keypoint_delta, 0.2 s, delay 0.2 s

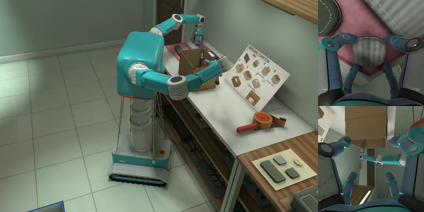R 327 831 1432, -8 58 81, -75 -57 34, 85, tips 0 -49 123, 49 0 123, 0 49 123, -49 0 123. L 365 1084 2337, 0 100 1, -93 0 -37, 71, tips 0 42 123, 42 0 123, 0 -42 123, -42 0 122. Base. Camera 1112, 1 61 79, 100 -2 0

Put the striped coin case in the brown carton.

R500500500503502498496497501t500500500i500500500m500500500r500500500 L500508497496500498505500501t500500500i501500500m500500500r500500500 B500500500
